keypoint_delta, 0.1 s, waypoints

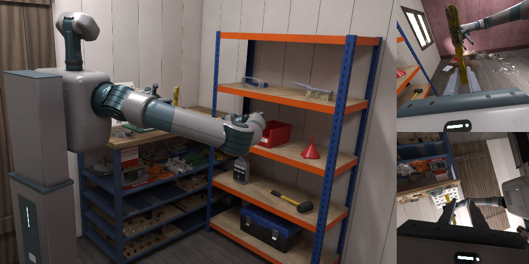R 47 408 1491, -83 27 49, -56 -41 -72, 42. L -101 409 1712, 66 27 -70, -72 -2 -69, 22. Base. Camera 1470, 1 28 96, 100 -4 0

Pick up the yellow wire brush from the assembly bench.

R439454583522450538510479535 L515508495521484515489483486 B501500500
